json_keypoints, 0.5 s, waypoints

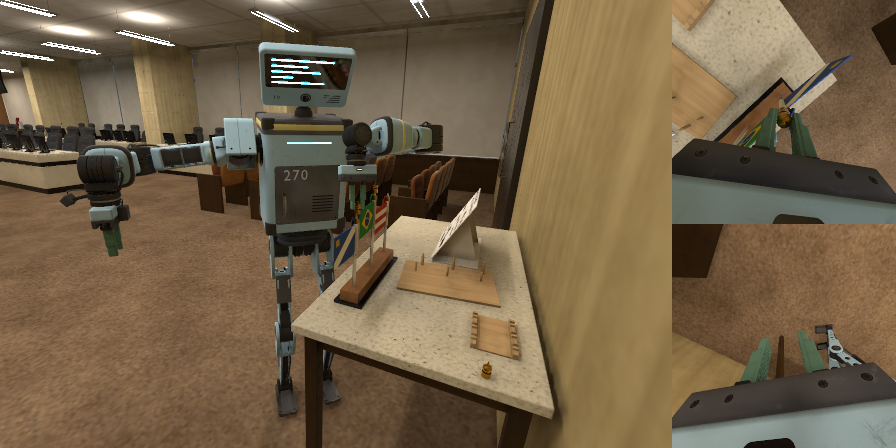R 356 -599 238, 0 0 -100, -100 -4 0, 38. L 418 67 327, 21 -3 -98, -16 -99 0, 20. Base. Camera 1283 -308 568, -90 32 -31, 33 94 2
{"right": {"points": [356.2, -599.0, 358.4, 385.5, -598.1, 238.5, 327.5, -600.2, 238.3]}, "left": {"points": [393.6, 71.0, 444.0, 415.2, 47.5, 326.6, 421.5, 86.7, 326.6]}, "base": [0.0, 0.0, 0.000]}

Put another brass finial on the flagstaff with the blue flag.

{"right": {"points": [356.2, -599.0, 358.6, 385.6, -598.0, 238.7, 327.6, -600.2, 238.5]}, "left": {"points": [393.3, 71.0, 439.4, 415.1, 48.6, 322.1, 420.9, 85.0, 322.0]}, "base": [-0.1, 0.1, 0.000]}
